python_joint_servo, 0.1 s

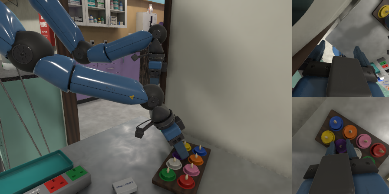R joints -16 39 36 3 -45 -7, 714 -21 833, 47 18 -86, 36 -93 0, 36. L joints -1 30 82 0 -112 1, 600 206 972, 0 0 -100, 0 -100 0, 94. Torso joints 742. Camera 651 -564 1197, -11 94 -32, 99 12 4
right.servo_j([-0.284, 0.673, 0.631, 0.058, -0.779, -0.114])
right.gripper.move(0.036)
left.servo_j([-0.019, 0.520, 1.438, 0.000, -1.958, 0.019])
left.gripper.move(0.094)
torso.move(0.742)

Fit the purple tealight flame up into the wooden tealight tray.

right.servo_j([-0.285, 0.672, 0.628, 0.058, -0.778, -0.113])
right.gripper.move(0.050)
